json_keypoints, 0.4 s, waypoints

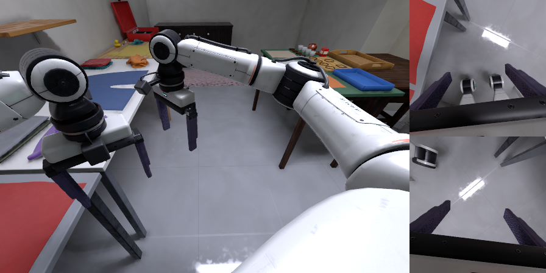R 527 -211 130, 0 0 -100, 99 17 0, 128. L 439 -8 136, 0 0 -100, 0 -100 0, 128. Base. Head -34 40. Camera 137 -48 478, 63 -43 -65, -56 -83 0
{"right": {"points": [527.0, -210.6, 250.5, 454.6, -223.5, 130.2, 600.4, -198.1, 130.7]}, "left": {"points": [438.1, -7.7, 255.8, 438.7, -81.6, 135.8, 438.6, 66.4, 135.9]}, "base": [0.0, 0.0, 0.000], "head": [-0.599, 0.707]}

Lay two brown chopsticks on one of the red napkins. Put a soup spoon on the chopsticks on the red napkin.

{"right": {"points": [529.7, -210.8, 248.4, 456.8, -223.7, 128.5, 602.6, -198.3, 128.3]}, "left": {"points": [440.7, -7.3, 254.3, 440.9, -81.3, 134.3, 440.6, 66.7, 134.4]}, "base": [82.4, 0.0, 0.000]}
